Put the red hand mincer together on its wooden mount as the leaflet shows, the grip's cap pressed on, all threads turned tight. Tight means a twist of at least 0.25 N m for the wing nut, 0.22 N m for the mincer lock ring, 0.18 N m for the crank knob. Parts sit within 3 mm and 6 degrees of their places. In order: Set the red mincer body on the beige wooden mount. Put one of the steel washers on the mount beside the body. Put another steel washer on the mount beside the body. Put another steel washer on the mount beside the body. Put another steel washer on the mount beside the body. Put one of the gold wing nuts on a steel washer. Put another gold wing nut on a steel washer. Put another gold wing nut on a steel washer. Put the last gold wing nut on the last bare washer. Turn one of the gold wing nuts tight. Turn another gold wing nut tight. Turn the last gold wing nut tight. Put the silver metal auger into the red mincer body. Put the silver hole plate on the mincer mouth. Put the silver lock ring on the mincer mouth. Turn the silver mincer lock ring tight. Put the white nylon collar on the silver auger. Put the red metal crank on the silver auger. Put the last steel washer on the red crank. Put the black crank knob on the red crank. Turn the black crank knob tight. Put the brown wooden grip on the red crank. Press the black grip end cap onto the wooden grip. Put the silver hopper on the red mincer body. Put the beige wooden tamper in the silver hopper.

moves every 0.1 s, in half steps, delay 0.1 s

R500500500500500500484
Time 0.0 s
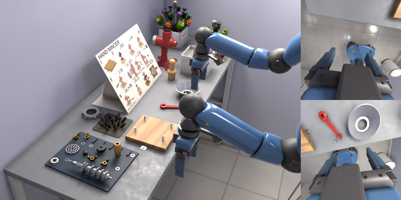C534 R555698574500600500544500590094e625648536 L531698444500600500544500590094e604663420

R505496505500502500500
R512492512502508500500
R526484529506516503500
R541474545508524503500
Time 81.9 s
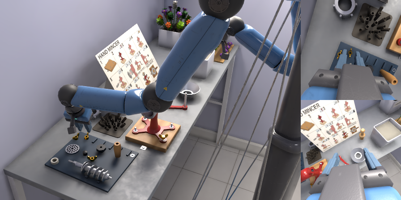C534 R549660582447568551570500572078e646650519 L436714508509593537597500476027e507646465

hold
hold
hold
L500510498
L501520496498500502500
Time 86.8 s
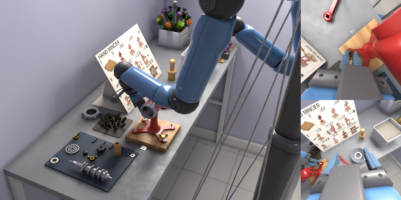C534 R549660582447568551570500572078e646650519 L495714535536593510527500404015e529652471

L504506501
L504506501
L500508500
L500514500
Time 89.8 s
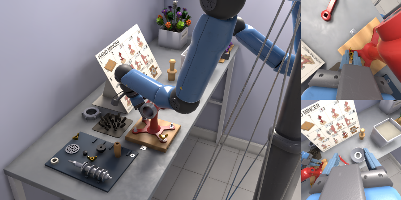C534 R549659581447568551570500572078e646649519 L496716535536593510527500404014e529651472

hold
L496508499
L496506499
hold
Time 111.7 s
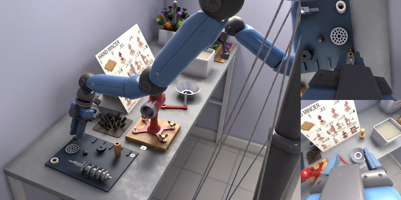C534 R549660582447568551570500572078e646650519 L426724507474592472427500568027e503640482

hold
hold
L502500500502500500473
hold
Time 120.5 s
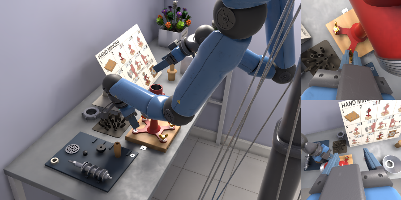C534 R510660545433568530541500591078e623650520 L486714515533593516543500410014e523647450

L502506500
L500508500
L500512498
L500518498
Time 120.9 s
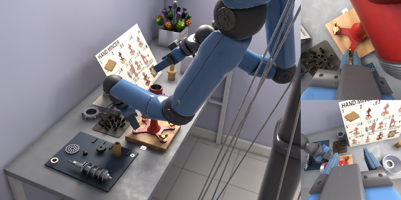C534 R510659545433568530541500591078e623649520 L487715515533593516543500410014e523647450

L500512500
L500506500
hold
hold
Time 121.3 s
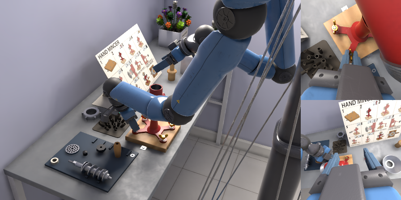C534 R510660545433568530541500591078e623650520 L486717515533593516543500410014e523647450

hold
hold
L502504500500500500510
L502504500500500500509
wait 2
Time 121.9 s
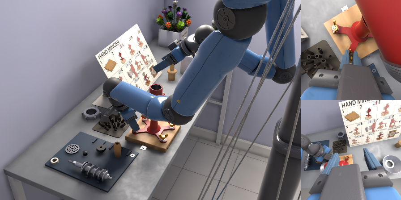C534 R510660545433568530541500591078e623650520 L487718515533593516543500410024e523647450

hold
hold
hold
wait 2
R497512504499498494460 L500484500
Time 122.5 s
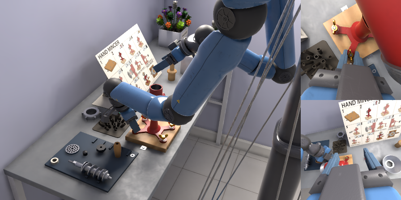C534 R510660545433568530541500591078e623650520 L487718515533593516543500410023e523647450

R493530507498494488460 L498466500500496500497
R486554512493486479460 L494454499500484498500
R481578515489476468500 L488448496501470496500
R475592518486468461460 L481452491501454494500
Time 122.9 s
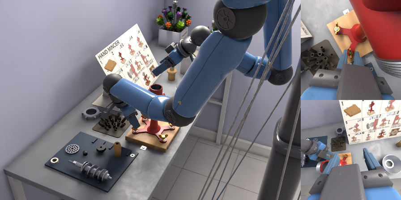C534 R508667547438575524535499594068e617651518 L486711515533593518548500412023e524647449

R470596519482464461466 L480460487499442492500
R473590518480462462500 L481462483500436490500
R476582512480458464500 L485462479502436490500
R478576500480458464500 L492464474500438490500
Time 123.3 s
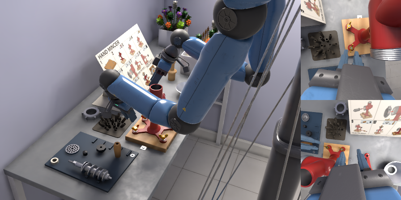C534 R501690551463593496506506600027e592654524 L481700511526591533583496445020e529651440

R478574486480460464500 L499468469500438488500
R481564470480460462500 L506472466500436488500
R485552459480462462500 L512478465498436488500
R490536452482464464500 L520484467498438488500
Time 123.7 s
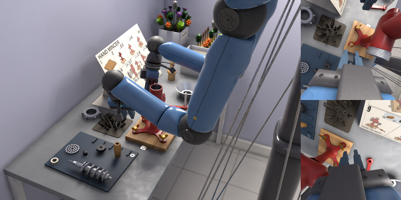C534 R497704548490596476481522596020e576652530 L481694505517589542598489484020e536653434

R496522451483468469500 L525490470500440488500
R499510457486476475500 L531498473498440488500
R501504468490482484500 L539506474496440485500
R503500482495490491500 L544512479498440486500
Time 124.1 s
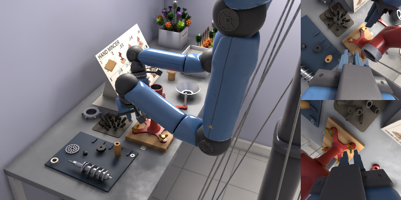C534 R495709537522591464466542584020e557646534 L487692498503589546591479536020e551654423

R501500492499496496500 L546516481498438486500
R501500496 L547520484498438486500
L547524486498438486500
L546528491498438486500
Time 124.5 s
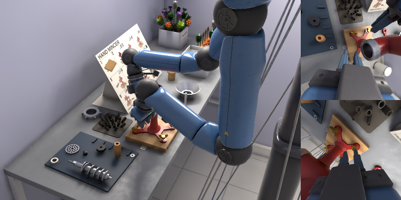C534 R495710535526589464464544582020e556646534 L496695494492590543566472569020e559653415

L546532502498440486500
L546536516498442486500
L546540528500442488500
L541536535502450490500
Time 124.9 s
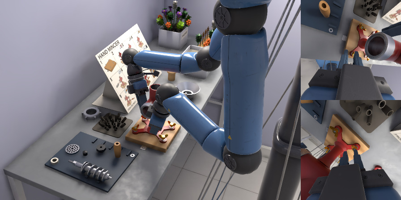C534 R495710535526589464464544582020e556646534 L507702495483592536525469591020e561652407

L535528536501462492500
L522518524501476496500
L512510512500488498500
L505504505
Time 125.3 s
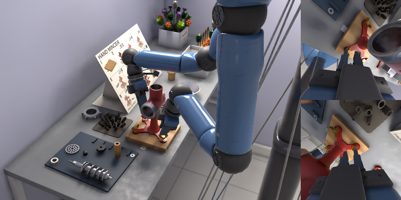C534 R495710535526589464464544582020e556646534 L514709501478593531496468595020e555653408

L502500500
hold
hold
hold
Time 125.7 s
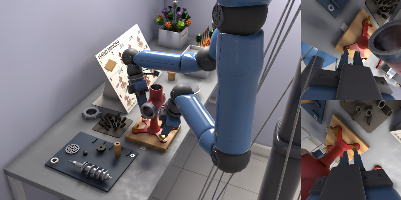C534 R495710535526589464464544583020e556646534 L515710502478593530494468594020e555653409

hold
hold
hold
R502498500
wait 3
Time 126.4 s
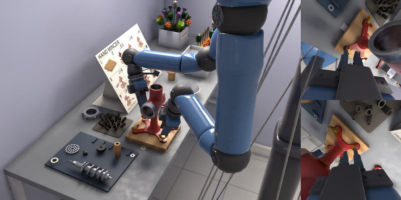C534 R496709535526589464464544583020e556646534 L515710502478593531494468594020e555653409

R500504502498496500500 L500506500502494498500
R500508502496490501500 L500514500503490496500
R500510502495486505500 L500520500503490496500
R502512500495484507500 L500522500502492498500
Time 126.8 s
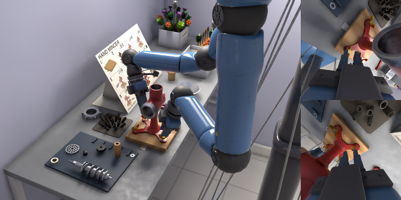C534 R496711535527589463460545580020e555645534 L515712502478593531489467594020e555653409

R502516500495486505500 L500522498500496498500
R502520500497492504500 L500516500498504502500
R500518500500496502500 L500508500492536513500
R500516500502504498500 L500502500484570524500
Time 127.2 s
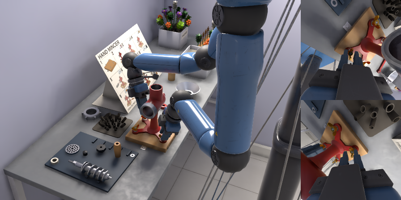C534 R496715536527589463452546574020e554645535 L515716502478593531499468595020e555653409

R498508500511536486500 L500500500479584527500
R500502500521570471500 L500500500479586527500
R500500500526584464500 L502500498479588529500
R500500500526588464500 L500500498479588529500
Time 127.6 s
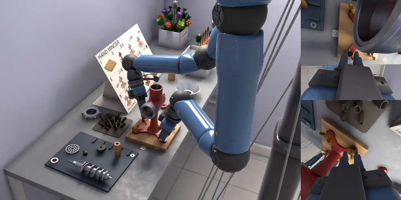C534 R496716535528589463497540592020e554645535 L515716502478593531563489577020e555653409

R498500502528588464500 L498500500479586529500
R500500502528588464500 L498500500479586529500
R500500502526588464500 L500500502479588529500
R500502502526588464500 L500500502479588529500
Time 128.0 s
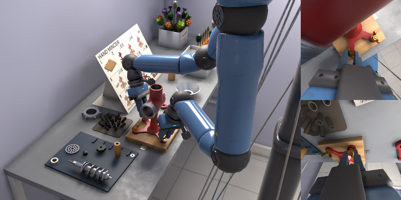C534 R496716535527589463564512576020e554645535 L515716502478593530596516521020e555653409

R500502502527586462500 L502500502479588529500
R502500500524580465500 L502498502481580527500
R502498500515550480500 L502498502489550516500
R504500501505518493500
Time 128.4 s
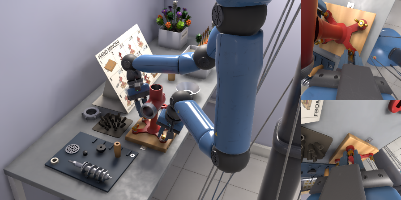C534 R495716535527589463594484531020e554645535 L514716502478593531588532466020e555653409

hold
L504500501500500500500
hold
hold
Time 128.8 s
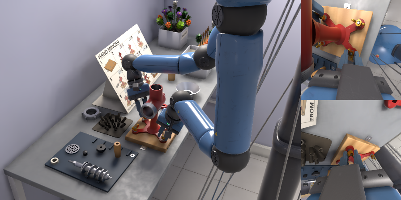C534 R495716536527589463594484530020e554645535 L514716502477593531588533465020e555653409

R502476500495486505500
R502458500489466514500 L502496500500498498500
R502470500482440525500 L504480501503484494500
R502490500476420533500 L504464501508466489500
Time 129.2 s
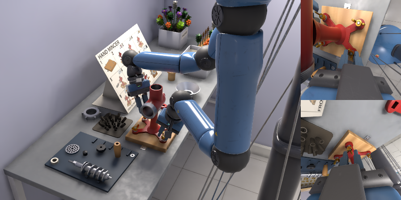C534 R496711536527589463584497554020e555645535 L515714502478593530590532469020e555653409

R500498500474410536500 L500474500516438478500
R498500500471408538500 L498492500521412469500
R498500500471408538500 L498500500524402467500
R500500500471410538500 L500500502524400467500
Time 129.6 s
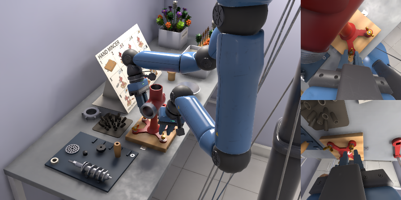C534 R496711536527589463527530592020e555645535 L515711502478593531595512530020e555653409

R500500500471408538500 L502500500524400467500
R502500500471408540500 L502498500524398467500
R500498500471408540500 L500498500524398467500
R500498500473408538500 L500500500524400467500
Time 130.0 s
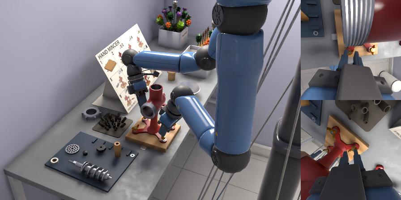C534 R496711536527589462453546575020e555645535 L515711502478593530546483587020e555653409

R500500500473410538500 L500500500524400465500
R500500498471410538500 L500500500526400466500
R500500500471408538500 L500500500524400467500
R500500500471408540500 L500500498524400467500
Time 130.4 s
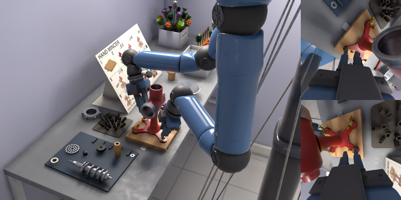C534 R496711536527589463410538524020e555645535 L515711502478593531477465591020e555653409

R500500500473408540500 L500498500524400467500
R500498500473408538500 L500500500524400467500
R500498500471410538500 L500500500524400467500
R500504500474416536500 L500502500521406469500
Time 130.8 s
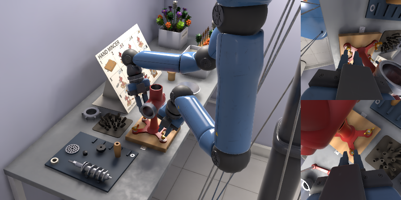C534 R496711536527589463412507453020e555645534 L515711502478593530415467540020e555653409

R502522500484448522500 L500520500513442480500
R502538498497488504500 L500536500505486497500
R500528500513538484500 L500526500492536513500
R498508500523576469500 L500508500482576525500
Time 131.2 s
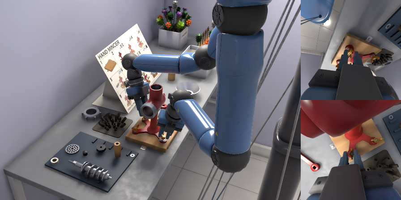C534 R496716536528589463427494431020e554645535 L515716502478593530404474510020e555653409

R500500500529592462500 L500500500479592529500
R502500500529596460500 L502500498479594531500
R502500500529596460500 L504500499477594531500
R502500500531596461500 L504500499477594531500
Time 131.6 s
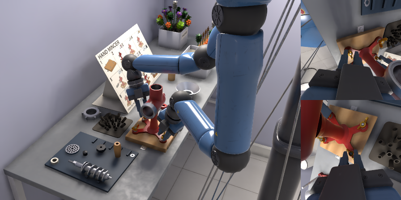C534 R496716536527589463404528496020e554645535 L514716502478592531441462571020e555653409

R500498500531596461500 L502500500477592531500
R498498500529596460500 L500500498477592531500
R498500500529596460500 L500500498477594531500
R498500500529596460500 L500502498477594529500
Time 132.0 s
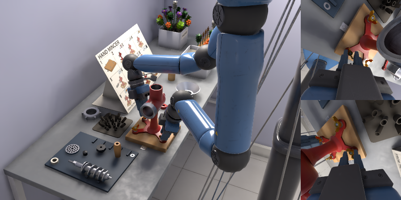C534 R496716536527589463440546566020e554645535 L515716502478593530512472595020e554653409

R496500499529596460500 L498502498477594529500
R496502501529596460500 L498500500479594531500
R498502502529596460500 L498500500479594531500
R500500502529596458500 L498500500479592531500
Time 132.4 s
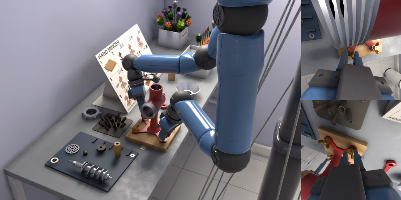C534 R496716535527589462514535593020e554645535 L515716502478593531576496565020e555653409

R500500502529596458500 L498500502478592533500
R500502502531594461500 L500500502476594533500
R502502500531594461500 L500498502477594531500
R502500500527590462500 L501498504479588527500
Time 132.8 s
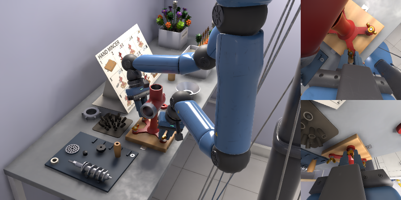C534 R495716535527589463579501561020e554645535 L515716501478593530597524498020e555653409

R502500500516556476500 L501498504489554518500
L502500502497518508500
L504500501
R502498500500500500500
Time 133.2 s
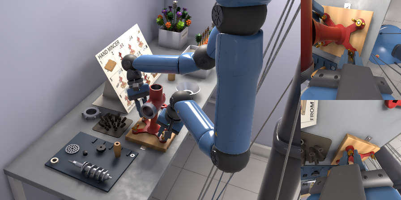C534 R495716536527589463594484530020e554645535 L514716502477593530588533465020e555653409

L502500500500500498500
hold
hold
R502478500495486505500
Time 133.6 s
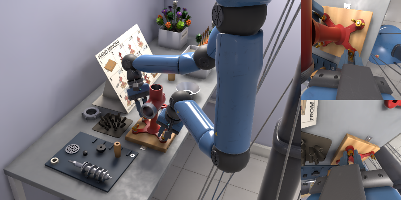C534 R495716536527589463594484530020e554645535 L514716502478593531588532465020e555653409

R502460500489468514500 L502496500500498500500
R502470500484442526500 L502480500503486494500
R502490500476420533500 L502464500508466489500
R500498500472410536500 L500474498515438480500
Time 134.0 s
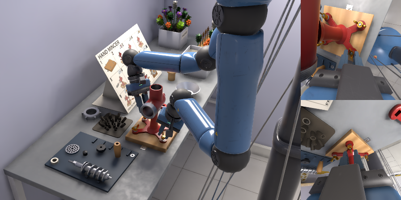C534 R496711536527589463580501560020e556645534 L515713502478593531591530473020e555653409

R498500500471408538500 L500492500521412471500
R498500500473408538500 L500500500524402467500
R500500500473408538500 L500500502524400467500
R502500500471408538500 L500500500524400467500
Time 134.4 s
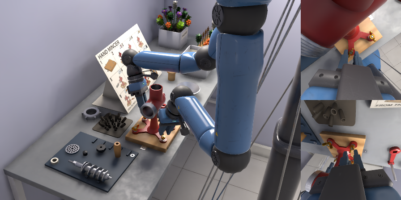C534 R496711536527589463518533593020e555645534 L515711502478593531592509539020e555653409

R502500500471408538500 L500498500524400467500
R500498500471408540500 L500498500524398465500
R500498500471408540500 L500500500524398465500
R500500500471410538500 L500500500524400467500
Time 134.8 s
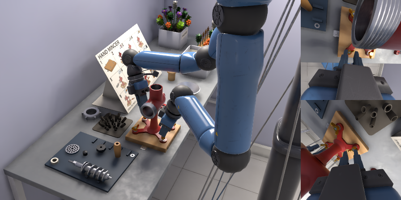C534 R496711536527589463445546570020e555645534 L515711502478593530536479591020e555653409

R500500500473410538500 L500500500524400467500
R500500500473408538500 L500500500524400467500
R500500500471408538500 L500500500524400467500
R500500500471408538500 L502498498526400468500
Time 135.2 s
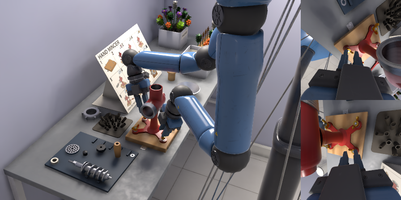C534 R496711536527589463405532506020e555645534 L515711502478593530458463583020e555653409

R500498500473408540500 L502498500526398468500
R500498498471408540500 L500500500524398467500
R500504500474414536500 L500504500521406469500
R500522500484448522500 L500520500513442480500
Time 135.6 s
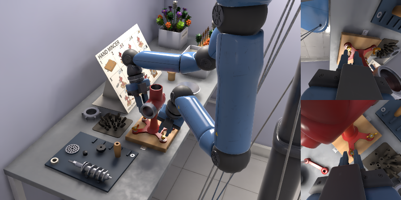C534 R496711536527589463426494433020e555645535 L515711502478593530405473513020e555653409

R500538500497490504500 L500534500503488494500
R500528500513538484500 L500526500492538513500
R500508500523576469500 L500508500484576526500
R500500500529592462500 L500500498479590531500
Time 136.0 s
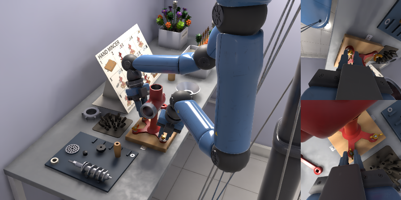C534 R496717536527589463418502443020e554645535 L515716502478593530408470526020e555653409

R502500500529596460500 L502500498479592531500
R502498500529596460500 L504500501477594531500
R502500500529596460500 L502500500477594531500
R500500500529596460500 L502500500477594529500
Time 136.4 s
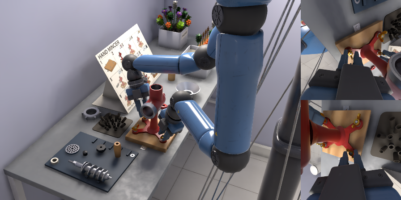C534 R496717536527589463411538525020e554645535 L515716502477592531466463586020e555653409

R498498500529596460500 L502502498477594529500
R498498500529596460500 L500502498477594531500
R496500499531594461500 L498500498477592531500
R496502499531594459500 L498500498479592531500
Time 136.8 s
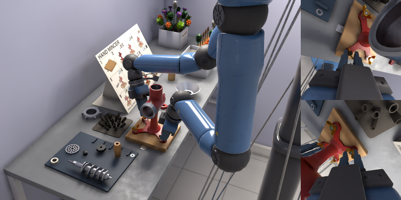C534 R496716536527589462457546577020e554645535 L515716502478593530530477592020e555653409

R496502499529596460500 L498502498479594531500
R496502499529596460500 L498500500477594531500
R498502502531596461500 L498500500477594531500
R500500502531596461500 L498500502479594531500
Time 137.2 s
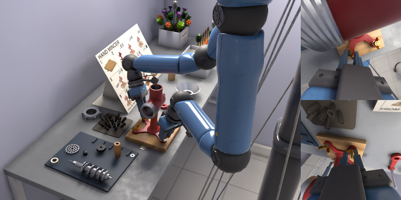C534 R496716535527589463542523588020e554645535 L515716502478593530590507542020e555653409

R502500502529596460500 L498500502479592531500
R502500502529596460500 L500498502478594533500
R502500502527588462500 L501498504479588529500
R502500500516554476500 L502498502487554518500
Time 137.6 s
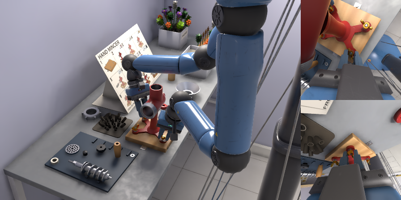C534 R496716535527589463591488539020e554645535 L514716502478593530591530473020e555653409

R502500500505520493500
R502500500
L504500501
hold
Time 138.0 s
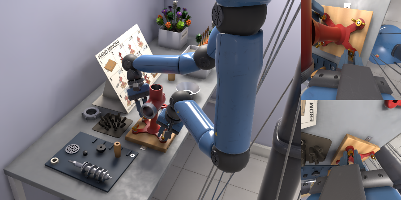C534 R496717536527589462594484530020e554645535 L514716502478593530588533465020e555653409

hold
R502478500497484506500
R502460500492466513500 L502496500500498498500
R500470500482442523500 L502480500503486494500
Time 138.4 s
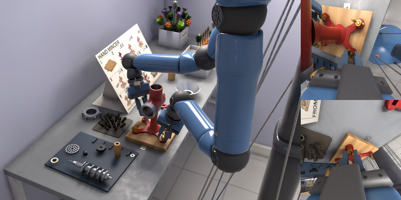C534 R496712536527589463590490542020e555645534 L514716502478593530588532466020e555653409

R500490500474420532500 L502466500508468489500
R500498500471412538500 L500474500515438480500
R500500500471410538500 L500492500521412471500
R500500500471408538500 L500500500524402467500
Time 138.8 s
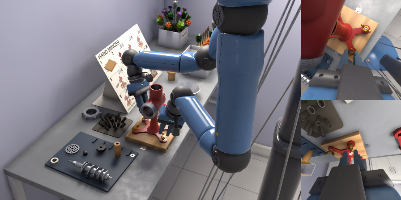C534 R496711536527589463553519582020e555645535 L515711502478593531597523501020e555653409

R500500500471408540500 L500500500524400467500
R500500500473408540500 L500498500524400467500
R500498500473408538500 L500498500524398467500
R500498498473408538500 L500500500524398465500
